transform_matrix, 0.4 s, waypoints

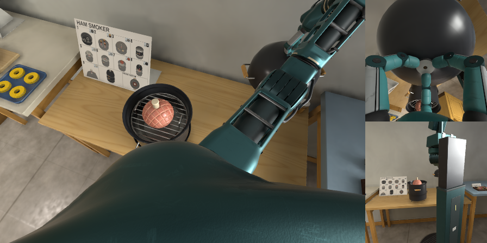R 480 -468 372, 0 0 -100, -94 34 0, 26, tips 0 -22 136, 18 10 136, -18 11 136. Base. Camera 93 -12 776, 44 -8 -89, -17 -99 0
matrix: -0.342 -0.940 0.000 0.480 -0.940 0.342 0.005 -0.468 -0.005 0.002 -1.000 0.372; gripper: 0.026; thumb: 0.000 -0.022 0.136; index: 0.018 0.010 0.136; middle: -0.018 0.011 0.136
base: 0.000 0.000 0.000

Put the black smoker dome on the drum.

matrix: -0.338 -0.941 0.003 0.480 -0.941 0.338 0.004 -0.468 -0.005 -0.001 -1.000 0.376; gripper: 0.011; thumb: 0.000 -0.003 0.122; index: -0.008 -0.004 0.112; middle: 0.006 -0.004 0.113
base: -0.036 -0.001 0.075
